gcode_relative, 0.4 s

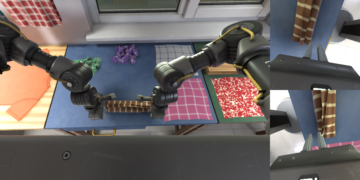R 331 -89 824, 0 11 -99, 100 5 1, 18. L 327 154 827, 1 -14 -99, -100 -5 0, 18. Base. Head 0 62. Camera 115 0 1473, 47 0 -88, 0 -100 0

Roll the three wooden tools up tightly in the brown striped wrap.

T1 G91 G1 X10.0 Y1.0 Z6.2
T2 G91 G1 X9.1 Y7.5 Z23.6 A0.0 B0.0 C0.0 S21.2
